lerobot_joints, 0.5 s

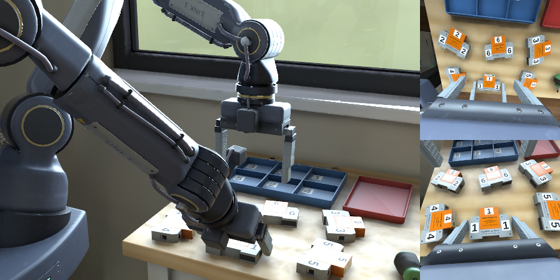R joints -48 65 -12 84 59 30 82, 419 267 20, -1 65 -76, 100 1 0, 98. L joints 54 19 47 102 147 -66 96, 415 344 120, 1 -8 -100, 100 1 1, 110. Torso joints 496. Camera 709 -427 458, -42 85 -33, 90 44 -1
{"right_j1.pos": -47.9, "right_j2.pos": 64.7, "right_j3.pos": -12.0, "right_j4.pos": 84.1, "right_j5.pos": 58.9, "right_j6.pos": 30.5, "right_j7.pos": 81.9, "right_grip.pos": 89, "left_j1.pos": 53.7, "left_j2.pos": 19.3, "left_j3.pos": 47.2, "left_j4.pos": 101.6, "left_j5.pos": 147.4, "left_j6.pos": -65.6, "left_j7.pos": 95.6, "left_grip.pos": 100, "t1.pos": 496.4}

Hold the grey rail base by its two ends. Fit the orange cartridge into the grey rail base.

{"right_j1.pos": -51.2, "right_j2.pos": 56.1, "right_j3.pos": -17.1, "right_j4.pos": 87.1, "right_j5.pos": 54.7, "right_j6.pos": 36.7, "right_j7.pos": 88.0, "right_grip.pos": 100, "left_j1.pos": 53.7, "left_j2.pos": 19.2, "left_j3.pos": 47.3, "left_j4.pos": 101.5, "left_j5.pos": 147.5, "left_j6.pos": -65.7, "left_j7.pos": 95.5, "left_grip.pos": 100, "t1.pos": 495.9}
